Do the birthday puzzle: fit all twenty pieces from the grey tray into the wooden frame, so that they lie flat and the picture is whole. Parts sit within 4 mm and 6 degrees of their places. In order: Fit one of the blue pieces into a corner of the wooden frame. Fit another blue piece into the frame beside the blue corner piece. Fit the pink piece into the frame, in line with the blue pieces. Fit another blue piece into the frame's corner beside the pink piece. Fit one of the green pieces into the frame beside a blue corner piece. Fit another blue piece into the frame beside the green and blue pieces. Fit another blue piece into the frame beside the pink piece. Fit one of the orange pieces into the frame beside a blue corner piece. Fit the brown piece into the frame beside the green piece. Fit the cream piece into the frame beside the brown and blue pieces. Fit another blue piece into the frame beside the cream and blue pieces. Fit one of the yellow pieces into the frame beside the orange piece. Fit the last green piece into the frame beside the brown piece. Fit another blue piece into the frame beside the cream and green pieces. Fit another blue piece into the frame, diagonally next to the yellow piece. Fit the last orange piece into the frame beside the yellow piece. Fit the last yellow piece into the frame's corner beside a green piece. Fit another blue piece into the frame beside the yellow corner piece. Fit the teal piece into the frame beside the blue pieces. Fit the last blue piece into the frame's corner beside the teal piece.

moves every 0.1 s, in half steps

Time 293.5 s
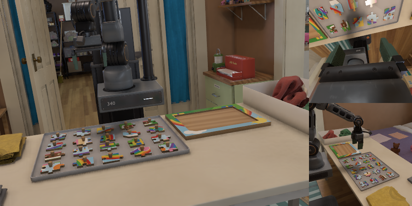C516 R435545539499600500402499482094e446465623

R500502503
B505500501
B516500504
B526500506
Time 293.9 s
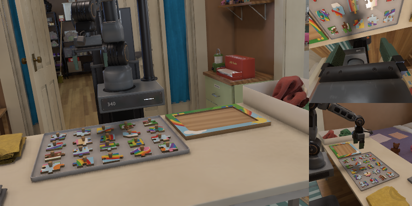C516 R436544537499600500402499482094e447465620

B525500506
B514500504
hold
hold
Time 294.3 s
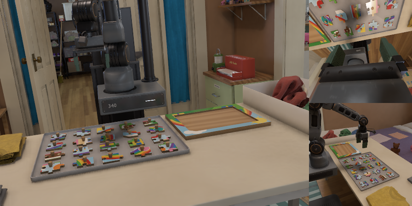C516 R439545530499600500402499480094e448465613

hold
hold
hold
R515526493500510500460
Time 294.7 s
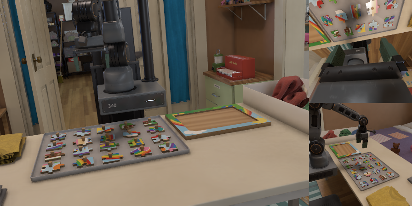C516 R439545529499600500402499481094e448465613

R533552479500522500460
R544570468500534500460
R551578463500544500500
R557584460499550499460
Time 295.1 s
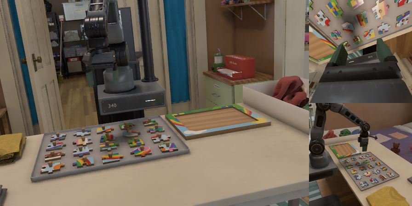C516 R450561521499600501400499509074e449467601

R558586459497554500460
R557584460497556500460
R556584462499556499467
R556586462499554499500
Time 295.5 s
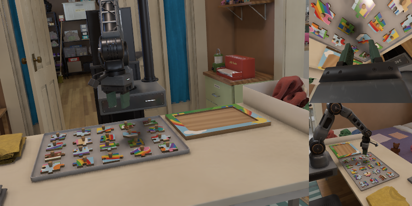C516 R462579512499600501413499549038e453474583

R553582462497548500500
R546574466497538500500
R536564474499528499500
R522552485499518499500
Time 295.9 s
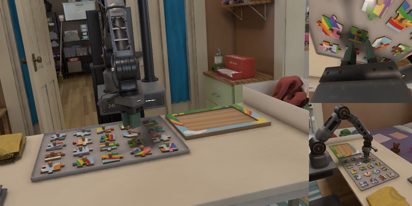C516 R471595505499600500428499570027e459484569

R513538493
R504520498
hold
R499500504500500500500
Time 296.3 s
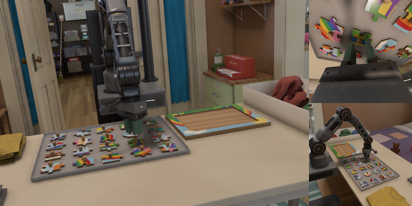C516 R472599504499600500430500571027e460487566

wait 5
R499502504
hold
hold
hold
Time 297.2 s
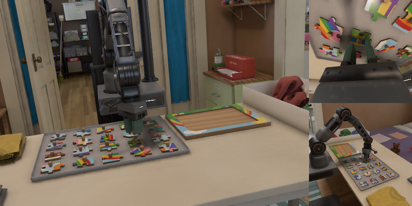C516 R472599504499600500430499571027e460487566

R500524503
R500546503
R501546501499500499500
R500532503
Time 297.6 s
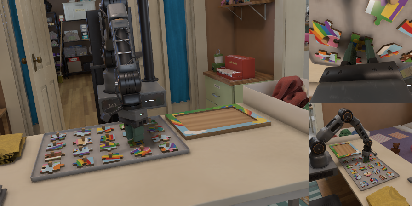C516 R473605504499600500430499571027e461491562

R499516504
hold
R500502503500500500473
hold
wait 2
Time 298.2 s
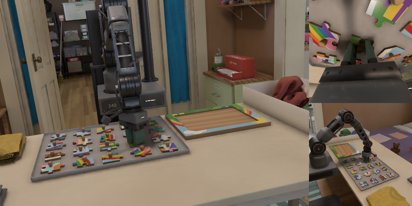C516 R473608504500600500430500571027e461492561

hold
hold
hold
hold
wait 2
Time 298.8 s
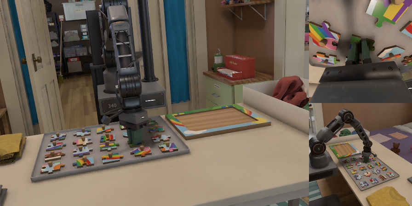C516 R473608504500600500430500571011e461492561

R502474504500498500500
R510450512500494500500
R539448531500484500500
R566460549500474500500
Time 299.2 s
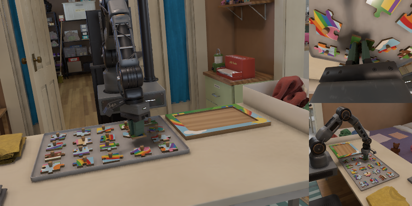C516 R476600507500600500425500567011e462486567

R581478563500466500500
R587492568500462500500
R590500568500460500500
R590502568501456499500
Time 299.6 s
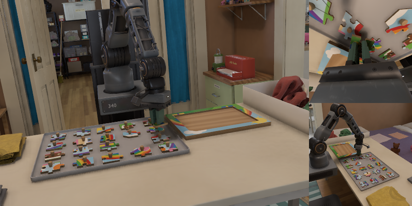C516 R495597521499600499410500544011e471482575

R590502568501454499500
R590502568501454499500
R590502568500452500500
R590502568500450500500
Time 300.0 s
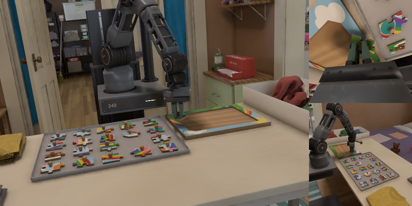C516 R515597535499600499400499509011e480481582

R590502568501452499500
R590502568501452499500
R590502568500452500500
R590502568500454500500
